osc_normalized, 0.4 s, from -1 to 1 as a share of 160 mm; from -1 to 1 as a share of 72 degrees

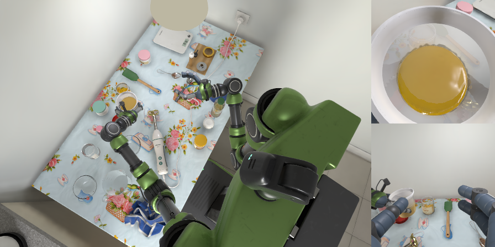R 471 -270 312, 97 24 -9, 25 -97 0, 72, tips 0 -45 145, 12 44 147, -12 44 147. L 654 -70 141, 54 -51 -67, -65 -76 6, 81, tips 0 50 145, 12 -48 147, -12 -48 147. Base. Camera 179 137 1264, 16 -26 -95, -80 -60 3

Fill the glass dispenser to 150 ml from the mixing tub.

[0.000, 0.000, 0.000, 0.000, 0.000, 0.000, -0.15, 0.000, 0.000, 0.000, 0.000, 0.000, 0.000, 0.000, 0.000, 0.000, 0.000, 0.000, 0.000, 0.000, 0.000, 0.000, -0.05, 0.000, 0.000, 0.000, 0.000, 0.000, 0.000, 0.000, 0.000, 0.000, 0.000, 0.000, 0.000]
